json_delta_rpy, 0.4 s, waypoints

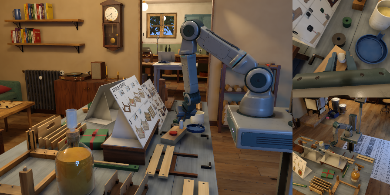R 423 -254 91, 28 -60 -75, -91 -42 0, 23. Camera 344 1156 563, 20 -95 -23, -98 -21 0

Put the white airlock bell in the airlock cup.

{"arm": {"position": {"x": 4.8, "y": 13.0, "z": 47.3}, "rotation": {"roll": 0.1, "pitch": 0.1, "yaw": 1.5}, "grip": 0.14}}
